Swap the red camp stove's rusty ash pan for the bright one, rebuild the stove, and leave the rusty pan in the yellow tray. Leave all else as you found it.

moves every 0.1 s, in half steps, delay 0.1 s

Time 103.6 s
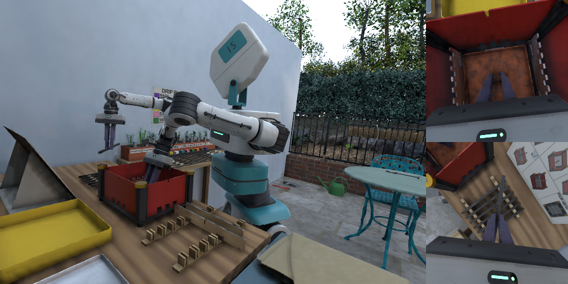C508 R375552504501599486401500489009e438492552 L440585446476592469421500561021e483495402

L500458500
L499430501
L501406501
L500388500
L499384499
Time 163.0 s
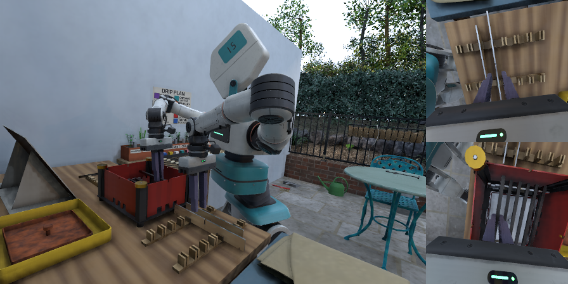C508 R452573456511599491438500421009e436491535 L497576409508599493436500423028e533487353

R500526500
R501514501
hold
hold
R500498500500500500500
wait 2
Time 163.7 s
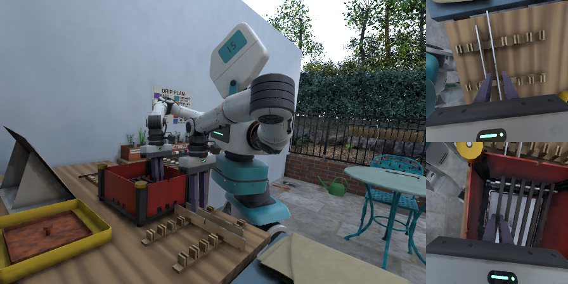C508 R452578456511599491439500421009e436492535 L497576409508599493436500423028e533487353

hold
R500500500500500500515
R500500500500500500506
hold
hold
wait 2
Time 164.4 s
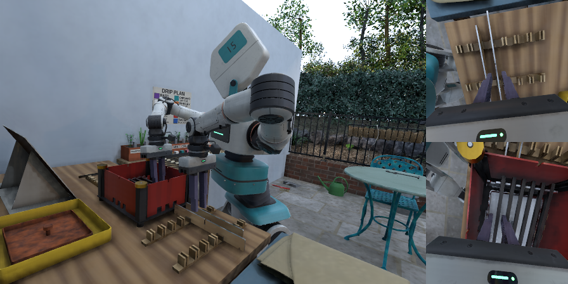C508 R452578456511599491439500421015e436492535 L497576409508599493436500423028e533487353

R500492500
R500470500500502500500
R497446503500502500503
R493428507501504501500
R481422513501510499500
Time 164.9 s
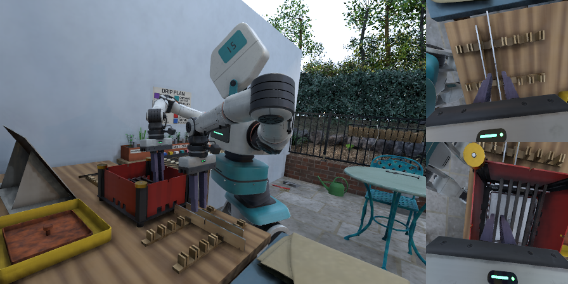C508 R451567457510599491437499422015e438488537 L497576409508599493436500423028e533487353

R459432526501522499500
R436444540500534500500
R419448551500542500500e516480557
R413450554500544500500
R420460550501540501500
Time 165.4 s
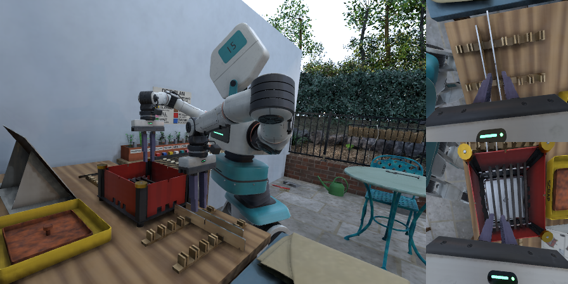C508 R433550468508599488416500446018e441483550 L497576409508599494436500423028e533487353

R427476546503538500500
R427496546500538500500
R422514549500540500500
R413530554501544501500
R406540558501546501500e500518523
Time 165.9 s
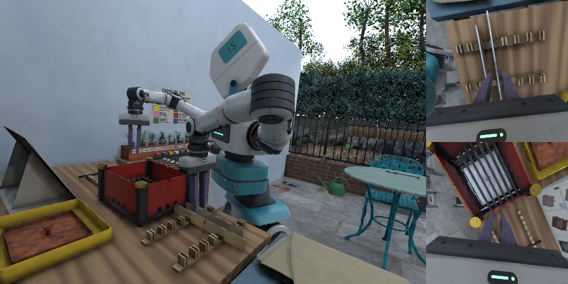C508 R412551482503599486402500482018e442486559 L497576409508599494436500423028e533487353

R405550560501548501500e498520518
R407554560501548501500e496524513
R409556558500546503500e493526507
R409556558500546503500
R409556558501548501500
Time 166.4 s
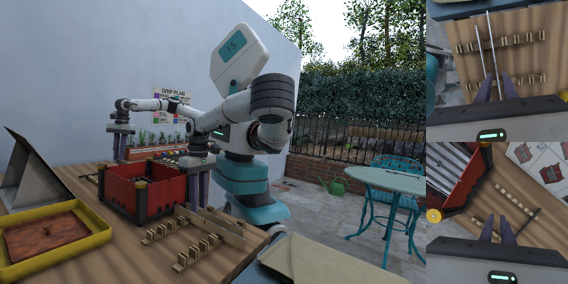C508 R386565498497599487404500527018e441493561 L497576409508599493436500423028e533487353

R410554557500546500500
R412554556500544503500
R422548549500540503500
R440536536500530503500
R462522521500520503500
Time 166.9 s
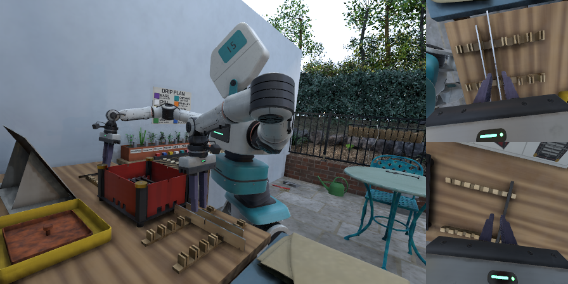C508 R365579513492599489421501561018e436502555 L497576409508599493436500423028e533487353

R483510508
hold
R499498499
hold
hold
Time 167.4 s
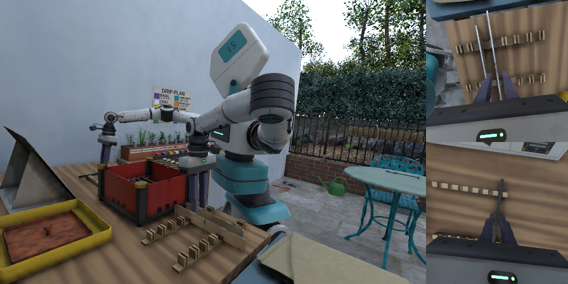C508 R363580514491599489423500564018e436503553 L497576409508599493436500423028e533487353

hold
R500520500
R500538500
R500542500
R499532499500500500481
R501518499
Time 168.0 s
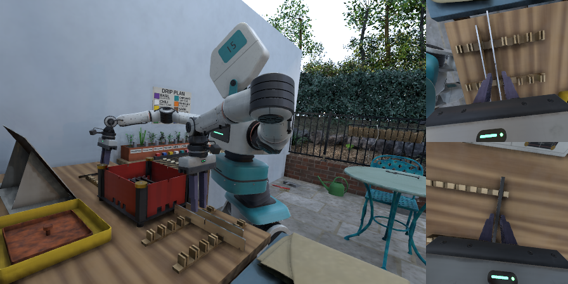C508 R363587514491599489423500564018e435507553 L497576409508599493436500423028e533487353

R500506497
hold
R501498499
R503484497
R509466494500498500500
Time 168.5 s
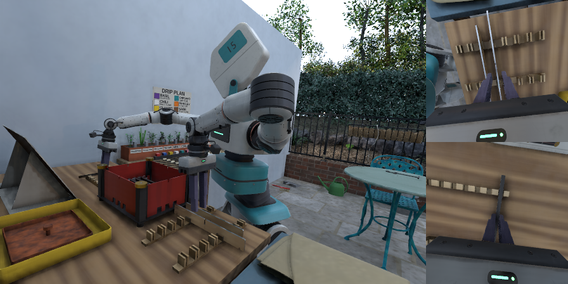C508 R362588514491599489423500564009e436507553 L497576409508599493436500423028e533487353

R528450483500488500500
R548444472500476500500e512458527
R568438461499466499500
R581436454500460497500
R588434450501458499500
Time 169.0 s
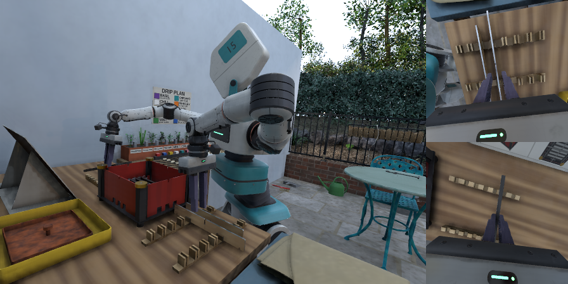C508 R374574507493599488412499547009e440496561 L497576409508599494436500423028e533487353

R588434450501456499500
R588434453500456497500
R588436450500456497500
R592444449499454499500e510470499
R597454444499452499500e507472493
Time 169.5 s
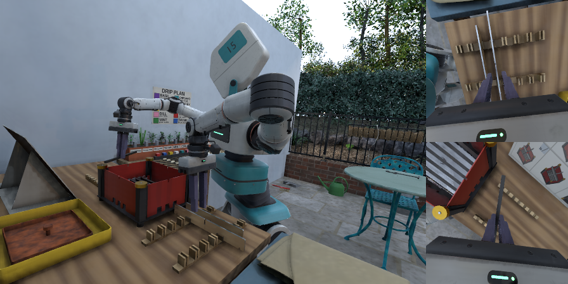C508 R399557493498599487400499507009e443488564 L497576409508599494436500423028e533487353

R600466444500452497500e503478486
R602476442500450497500e500482480
R604486443500450500500e497484472
R604494443500450500500e493486465
R604498443500448497500e491488456
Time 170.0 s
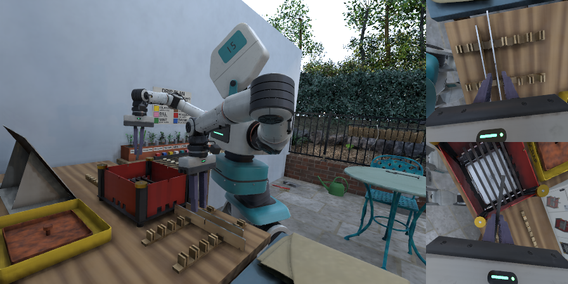C508 R426550478504599488408499461009e443483557 L497576409508599493436500423028e533487353

R604502443500450497500e491490448
R598504446499452499500e492490443
R590506451499456499500
R564512465499468499500
R538518479500482500500
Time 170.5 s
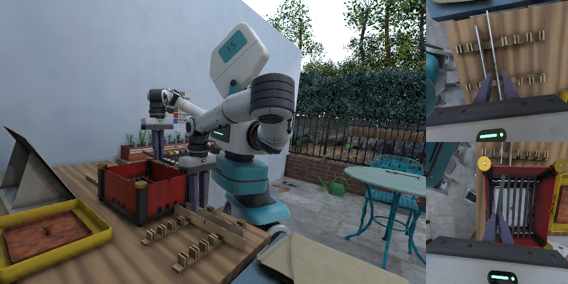C508 R453551463510599491434500425009e441481543 L497576409508599493436500423028e533487353

R516512490500492500500
hold
hold
hold
hold
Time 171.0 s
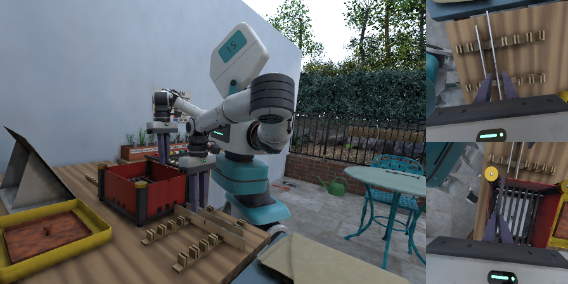C508 R456554461511599492438500421009e441481541 L497576409508599493436500423028e533487353

R499522501
R499546501
R501570501
R500584500e487532493
R501574501e489528491
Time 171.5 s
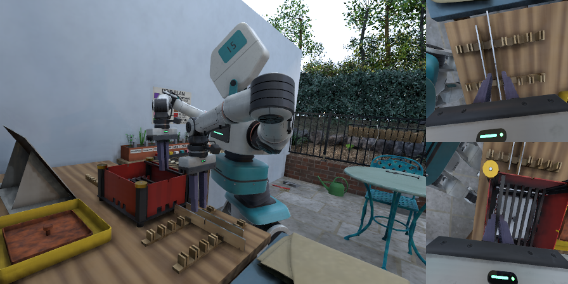C508 R456566462511599492438500421009e438487540 L497576409508599493436500423028e533487353

R500554500e492522494
R500536500e494516497
R501526501e496512499
R503514500e497506500
Re499502501
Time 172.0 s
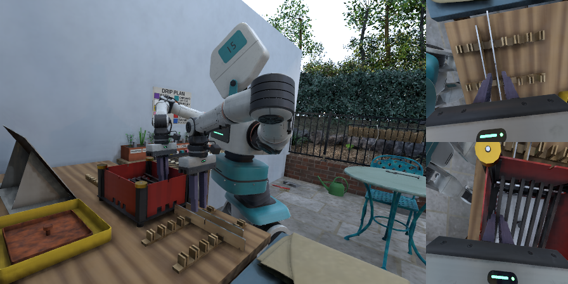C508 R456578461511599491439500421010e436491539 L497576409508599494436500423028e533487353

hold
hold
R500498500500500500500
hold
hold
hold
R500500500500500500514
R500500500500500500506
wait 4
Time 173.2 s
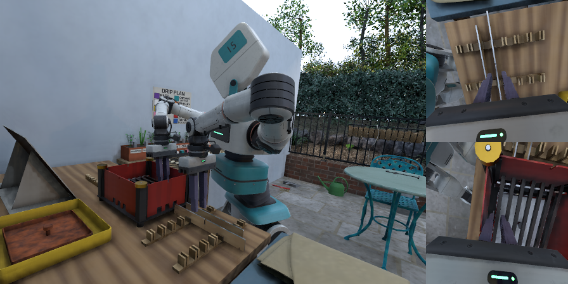C508 R456578461511599491439500421015e436492539 L497576409508599493436500423028e533487353

R500492500 L500506500
R500472500 L500520500
R499444501501502499500 L500532500
R499414501 L500540500
R500398500500500500500 L500540500
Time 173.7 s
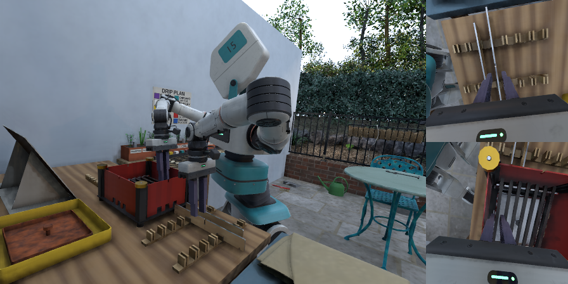C508 R456566461511599491438500422015e438487541 L497582409508599493436500423028e530490353

R499398501e520454509 L500532500
R491410506500500500540 L500522500500498500472
R476434512500500500540 L500512500
R454458525501500499540
R429474539501500499540
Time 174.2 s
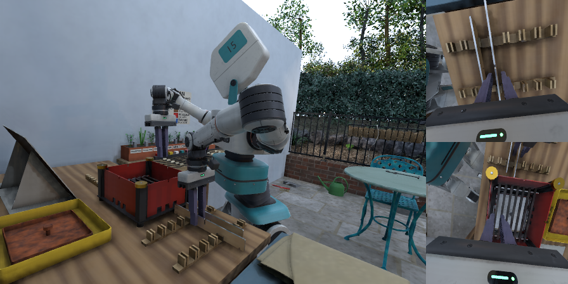C508 R450545465511599491438500422034e442480546 L497587409508599494436500423003e528492353

R410484549500500500540
R400494556501500501540
R398498556501500501540e503514531
R398500556501500501540e501512524
R398500556501500501540e498516516 L500492500
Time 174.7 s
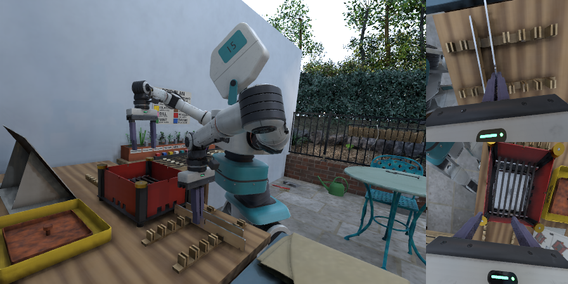C508 R424542479511599491438500421103e442485555 L497587409508599494436500423003e528493353

R396506557501500501525e496516507 L500476500
R398512556e493516499 L500452500
R399520557e490518493 L497426500
R399526554e490522487 L500406500
R399528554e488518473 L500392500
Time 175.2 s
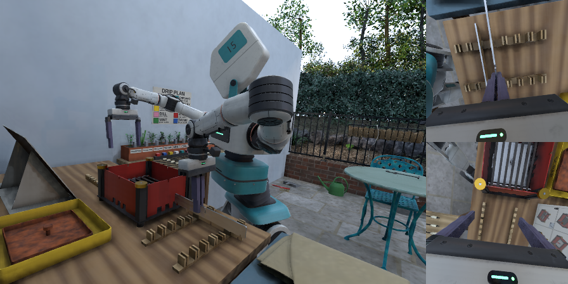C508 R396546495512599491438500421128e439490555 L497572409508600494436500423003e534486353

R403528550 L499394501
R409526547 L496412504e514462514
R418524542 L490432507e501468516
R435518533 L473454518e476470524
R455514522 L453474532
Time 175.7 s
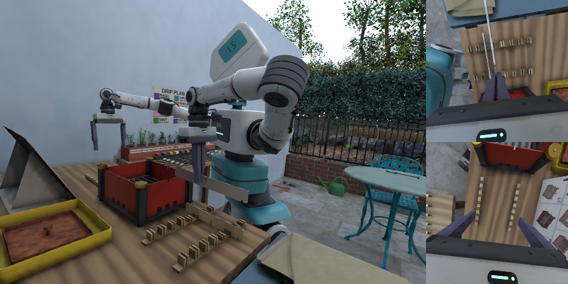C508 R373552508512599491438500421128e435496539 L494550411508599494436500423003e536477357

R474508511 L430488549
L413496560
L406500567
L405500568499498501500e410488574
R499500499 L403500567e419494577
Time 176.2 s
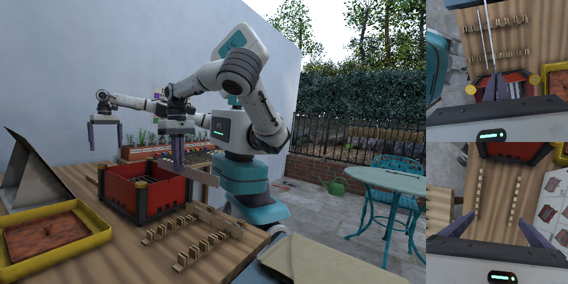C508 R370553509511599492438500421128e435497534 L472549427509599493437500422003e512472374

L403500567e424504580
L403498567e428512581
L403498567501498501500e434516584
L406500564e441520588
L412502558
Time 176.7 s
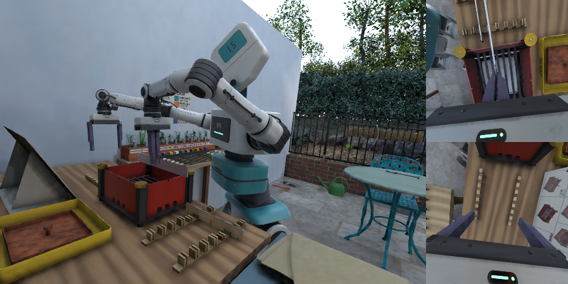C508 R370553509511599492438500421128e435497534 L446549446510599494438501422003e493476398

L433504546
L456504529
L477502511
hold
hold
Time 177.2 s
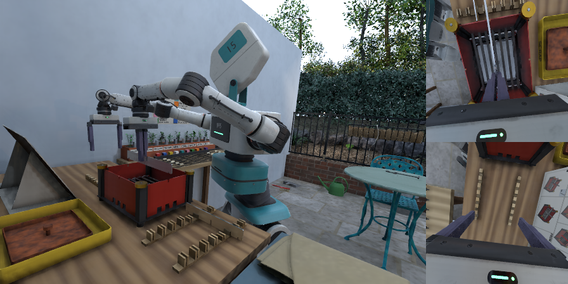C508 R370553509511599492438500421128e435498534 L435550453509599494438500422003e487480409

L499498499
hold
hold
hold
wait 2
L497514500499498499500
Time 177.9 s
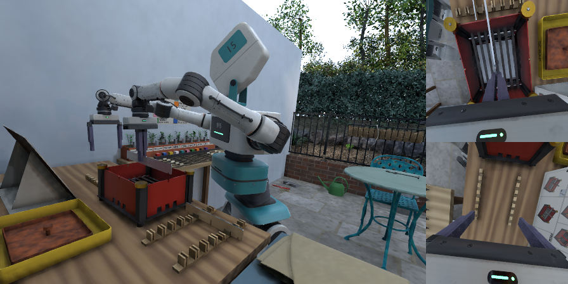C508 R370553509511599492438500421128e435498534 L435550453508599494438500422003e487480409

L496530501
L499534501500498500500
L500528500
L501524499
L500520500
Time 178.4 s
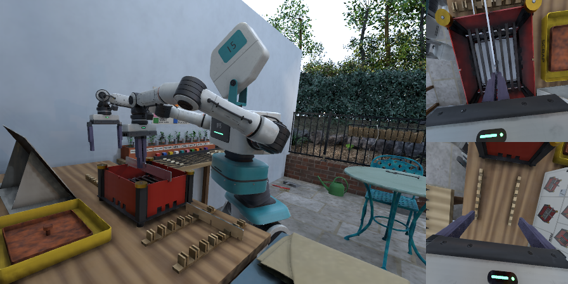C508 R370553509511599492438500421128e435498534 L434559453508599494439500421003e485484409

L500512500
hold
hold
L500500500500500500524
hold
hold
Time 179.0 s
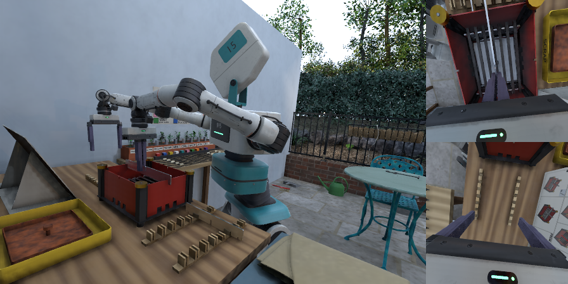C508 R370553509511599492438500421128e435498534 L434560453508599494439500421011e485485408

hold
L500496500
L500474500
L503452500
L516448493
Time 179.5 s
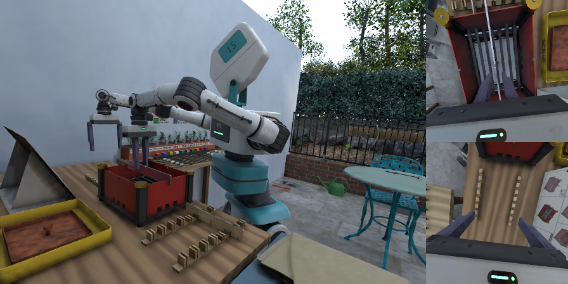C508 R370553509511599492438500421128e435498534 L434555453508599494439500421027e486482409

L533454482499500499500
L560472467497502497500
L584490454497502497500
L601498446499500496500e556466420
L611500442497500494500
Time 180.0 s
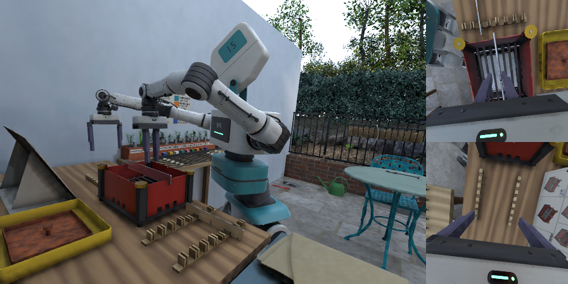C508 R370553509511599492438500421128e435498533 L452548443509599492438499421027e496473393

L612500440497502494500
L612502440497502494500
L608518442496500493500
L601536446496500493500
L592560451497502494500e544516448
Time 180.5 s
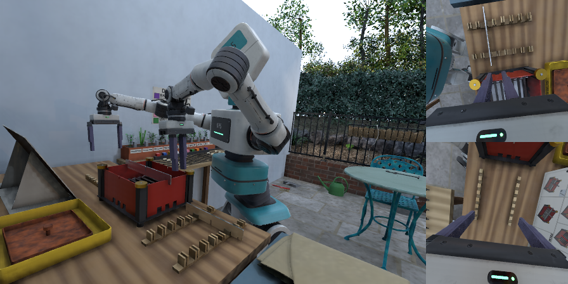C508 R370553509511599492438500421128e435498533 L482552427513599489437499422027e514471373

L585578456497502494500e534524455
L580584458e527532459
L571580461499500496500e524534462
L557562469
L540542481499500499500
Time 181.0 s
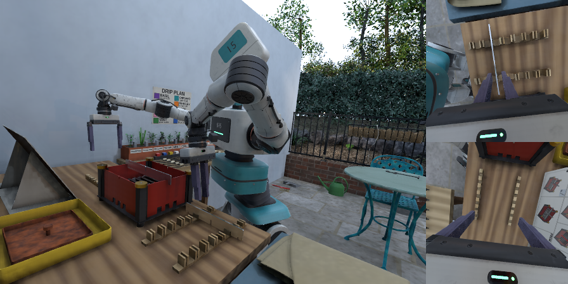C508 R370553509511599492438500421128e435498534 L502573416515598487437500423027e522479362

L521520490
hold
hold
hold
hold
L497516500
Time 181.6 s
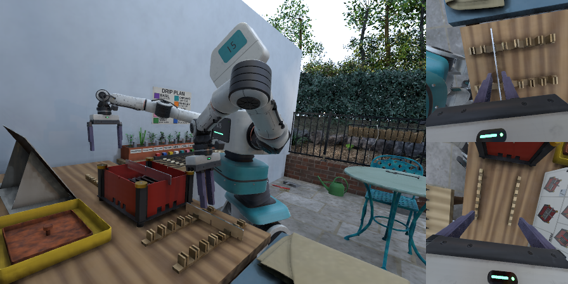C508 R370553509511599492438500421128e435498534 L505575415516598487437500423027e523480361

L497532500499502499500
L500540500
L500540500500500500500
L500536500
L501528499500500500472
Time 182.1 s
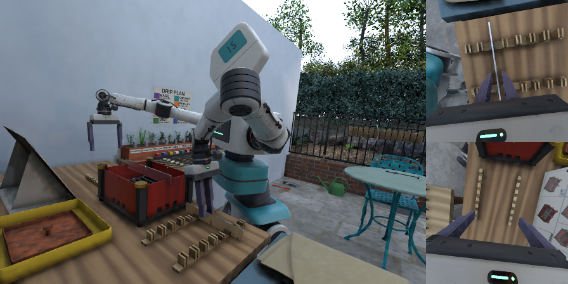C508 R370553509511599492438500421128e435498534 L504584415516598486436500423027e518484362

L500514500
hold
hold
hold
hold
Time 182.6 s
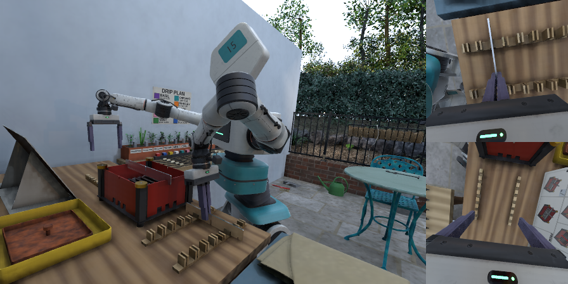C508 R370553509511599492438500421128e435498534 L504587415517598486436500423003e516487362

L500496500
L500480500
L497460500500502500500
L489432506500508500500e523460506
L480406511500514500500e524448513
L476392515500518500500e522450517
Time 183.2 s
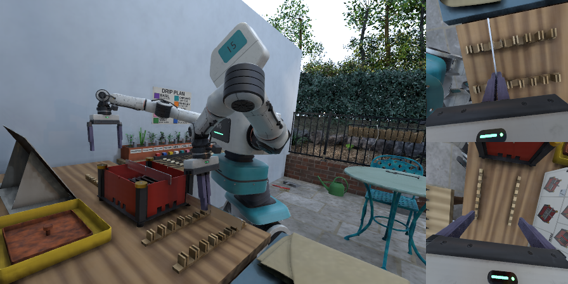C508 R370553509511599492438500421128e435498533 L502573416515598486432500427003e521479363

L472390517499520499500e515454521
L470402518499520499500e505462523
L470420518500522500500e497470523
L463450522500528500500e480480525
L454474528500534500500e463490534
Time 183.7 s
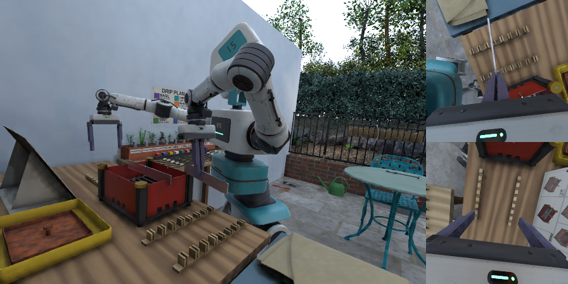C508 R370553509511599492438500421128e435497534 L494549422512598483417500444003e521469369

L439488538500542500500e447498540
L427492543500552500500e440502547
L422496546500556500500e440506550
L420498547500556500500
L420498547501556501500
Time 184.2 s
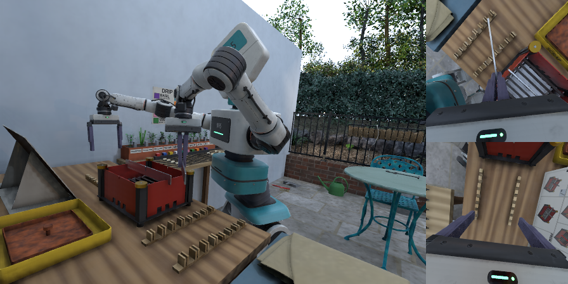C508 R370553509511599492438500421128e435498534 L474547433503598479401501488003e506471381

L420500547501558501500
L419502549500558503500
L420504550500556503500
L422504549500554503500
L426504544500552500500
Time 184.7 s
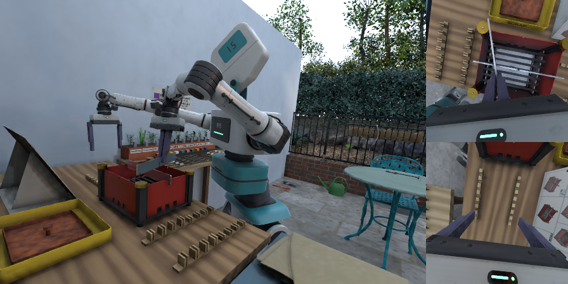C508 R370553509511599492438500421128e435498534 L453548447492598481409501541003e494477394

L443502536500542500500e480512534
L462500524500528503500
L480498511500514503500
hold
hold
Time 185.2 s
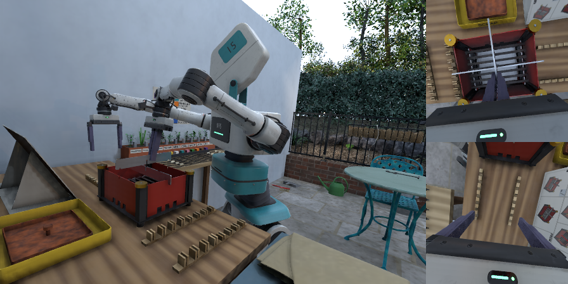C508 R370553509511599492438500421128e435498533 L444549453488598483421501561003e490479399

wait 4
L500498500499500501500
hold
hold
L499502499
L499506499
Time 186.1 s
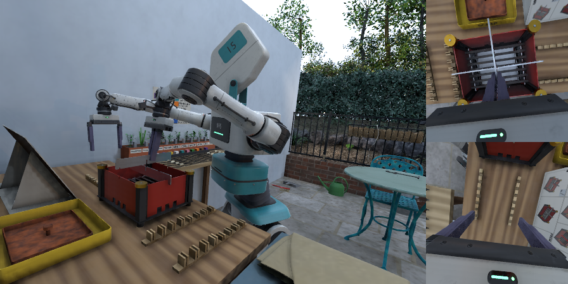C508 R370553509511599492438500421128e435498533 L444549453487598483421501561003e490479399

L499508499
L500508497
L499510496
L500510497
L500510500
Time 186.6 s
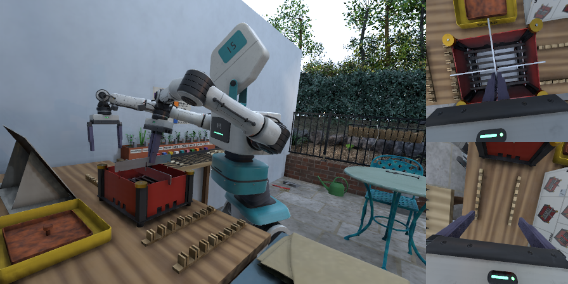C508 R370553509511599492438500421128e435498533 L443552452488598483421501561003e490480399

L500508500
L500510500
L500510500
L500510500
L500508500
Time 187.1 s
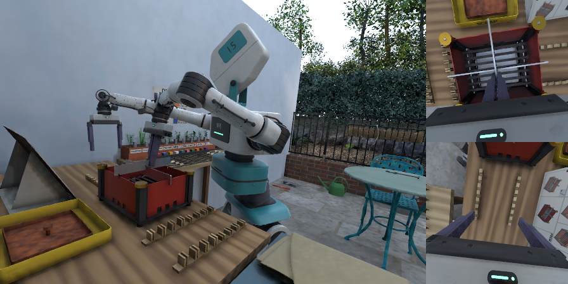C508 R370553509511599492438500421128e435498533 L443555452488598483421501561003e489482399

L500508500
L500510500
L500514500
L500498500500500500500
hold
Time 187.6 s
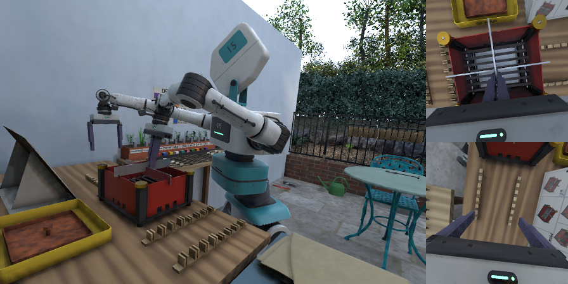C508 R370553509511599492438500421128e435498533 L443556452486597482421500561004e489482399

L499498499
hold
hold
hold
L501484499501500499500
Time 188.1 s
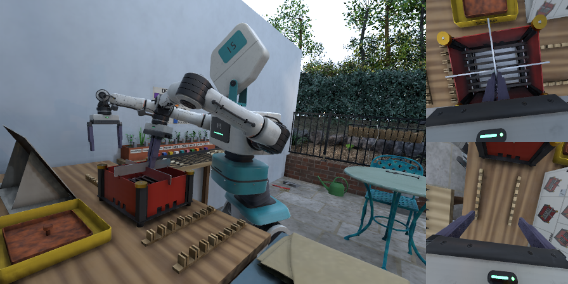C508 R370553509511599492438500421128e435498533 L443556452487598483421500561003e489482399

L503468500
L501462501
L501468501
L500482500
hold
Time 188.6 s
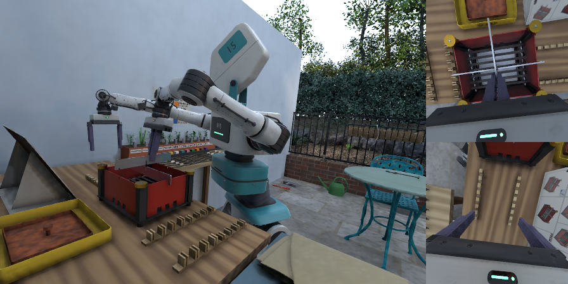C508 R370553509511599492438500421128e435498533 L443549452488598484421500561003e490479398

L500498500
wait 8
L500500500
L501506501
L503510503
L503510503
L501508501
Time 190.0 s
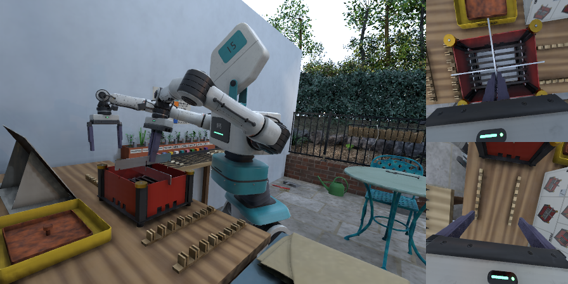C508 R370553509511599492438500421128e435498533 L444550452488598484421500561003e490480398

L501508501
L501510501
L500510500
L500510500
L501510501
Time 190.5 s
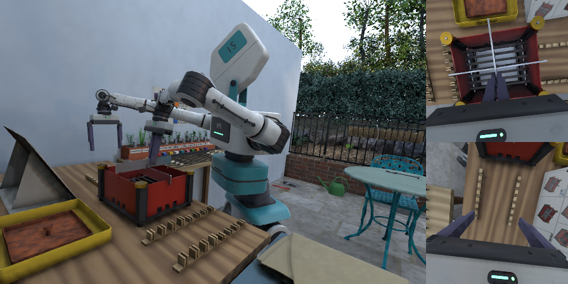C508 R370553509511599492438500421128e435498533 L444553453488598484421500561003e489481398

L501510501
L500510500
L500510500
L500508500
L500508500
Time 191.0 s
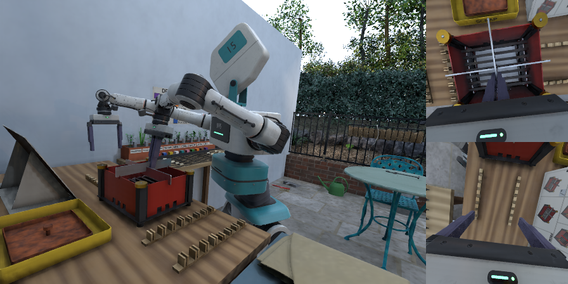C508 R370553509511599492438500421128e435498533 L444556453488598484421500561003e489483398

L500510500
L500510500
L500510500
L501510501
hold
